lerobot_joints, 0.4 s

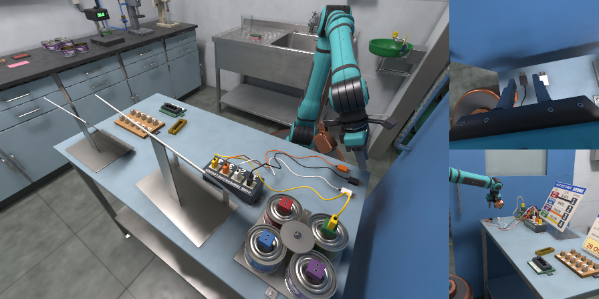R joints -36 -7 110 31 70 99, 440 413 115, -16 48 -86, 95 31 0, 35. Base. Camera 1059 502 584, -45 -59 -67, -78 63 -2
{"j1.pos": -36.4, "j2.pos": -7.3, "j3.pos": 109.9, "j4.pos": 30.5, "j5.pos": 70.2, "j6.pos": 99.5, "grip.pos": 32, "forward.pos": 0.0, "left.pos": 0.0, "turn_left.pos": 0.0}

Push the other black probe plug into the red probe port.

{"j1.pos": -37.3, "j2.pos": -7.7, "j3.pos": 114.7, "j4.pos": 31.1, "j5.pos": 65.9, "j6.pos": 97.6, "grip.pos": 32, "forward.pos": 0.0, "left.pos": 0.0, "turn_left.pos": 0.0}
